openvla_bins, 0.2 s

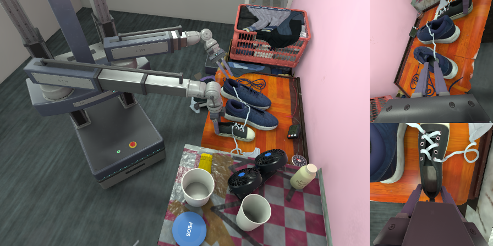R 163 21 1088, 21 63 74, -25 77 -59, 49. L 236 -252 1181, 55 83 11, -81 49 33, 12. Camera 912, -1 -61 -80

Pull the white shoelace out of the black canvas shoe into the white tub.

128 128 128 128 128 128 124 132 133 119 117 131 139 77
